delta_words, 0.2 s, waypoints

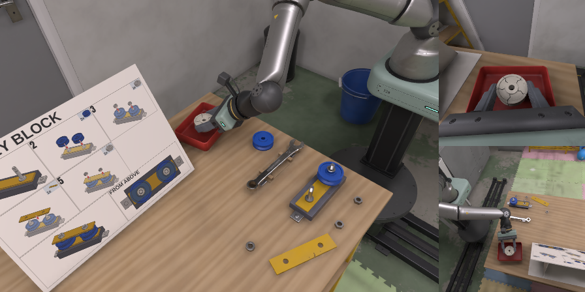R -80 625 700, -72 60 34, 43 0 90, 56. Camera 662, -5 72 69, 100 6 0

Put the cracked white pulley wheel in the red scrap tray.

R down 13 tipaway 0 close 7
